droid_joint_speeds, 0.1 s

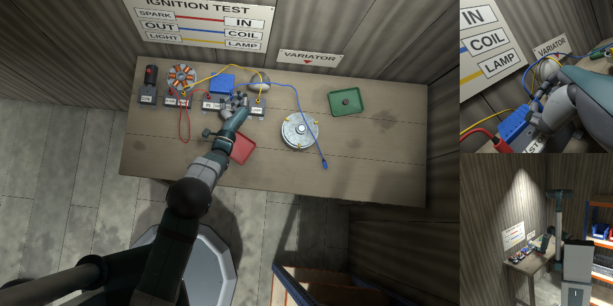R joints -56 72 90 -66 73, 424 609 61, -5 96 -27, 98 10 16, 0, tips 19 37 106, 19 59 108, 6 46 62. Torso joints 684. Base. Camera 330 216 1222, 4 17 -98, 97 -25 -1

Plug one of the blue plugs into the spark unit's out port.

[0.00, 0.05, -0.03, -0.01, 0.00, 1.00, 0.000, 0.000, 0.000, 0.000, 0.000, 0.000, 0.000, 0.000, 0.000, 0.000, 0.000, 0.000, 0.00]
